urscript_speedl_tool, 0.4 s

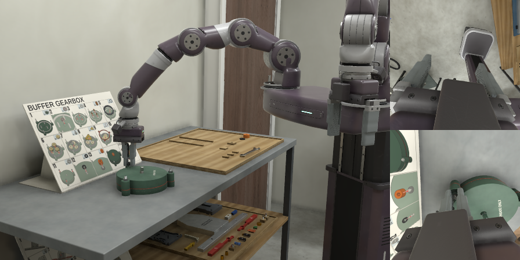R -217 423 1503, 0 100 0, 99 0 -12, 12. L 342 209 984, 0 100 0, -42 0 91, 94. Base. Camera 483, 0 20 98, 100 -1 0

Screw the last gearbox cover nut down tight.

speedl(in_tool([0.001, 0.001, 0.001, 0.00, 0.00, 1.90]), a=5) # right
rq_move(236) # right
speedl(in_tool([0.000, 0.000, 0.000, 0.00, 0.00, 0.00]), a=5) # left
rq_move(0) # left
set_base([0.000, 0.000, 0.000])
